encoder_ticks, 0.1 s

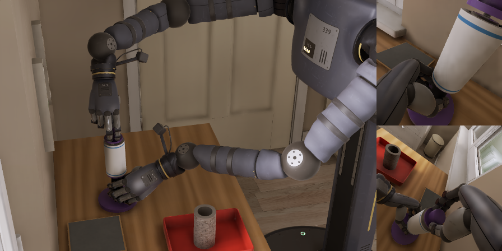R joints 79 29 -78 63 103 -63 -44, 653 -119 225, 0 0 -100, 33 94 0, 23, tips 15 27 124, 24 65 125, 6 67 125, -10 43 56, -22 42 51. L joints 42 -1 -70 57 -23 -40 144, 658 -122 54, 45 -70 -56, -84 -54 -1, 20, tips 16 -28 124, 22 -60 125, 5 -65 126, -12 -64 121, -27 -59 109. Torso joints 708. Base. Camera 1058 1142 1067, -37 -76 -53, -90 44 0
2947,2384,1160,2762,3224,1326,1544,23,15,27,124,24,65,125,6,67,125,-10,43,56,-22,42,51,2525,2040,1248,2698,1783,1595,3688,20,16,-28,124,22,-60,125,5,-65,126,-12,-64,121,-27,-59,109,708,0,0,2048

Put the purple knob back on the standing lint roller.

2975,2431,1085,2884,3095,1447,1879,9,16,37,122,23,60,124,6,61,123,-10,43,56,-22,42,52,2525,2036,1249,2681,1782,1606,3695,5,16,-60,111,20,-45,119,5,-54,122,-12,-61,121,-29,-59,109,707,0,0,2048
